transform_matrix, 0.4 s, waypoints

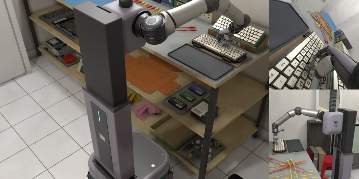R 578 -172 33, 0 0 -100, 5 100 0, 6, tips 15 25 90, 15 50 92, 6 38 53, -8 36 46. Base. Camera -784 -1043 976, 50 60 -62, 75 -66 -4
matrix: -0.999 0.050 0.004 0.578 0.050 0.999 -0.002 -0.172 -0.004 -0.002 -1.000 0.033; gripper: 0.006; thumb: 0.015 0.025 0.090; index: 0.015 0.050 0.092; middle: 0.006 0.038 0.053; ring: -0.008 0.036 0.046
base: 0.000 0.000 0.000

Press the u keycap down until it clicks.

matrix: -0.999 0.051 0.002 0.578 0.051 0.999 -0.001 -0.172 -0.002 -0.001 -1.000 0.029; gripper: 0.003; thumb: 0.015 0.026 0.090; index: 0.015 0.050 0.091; middle: 0.006 0.038 0.052
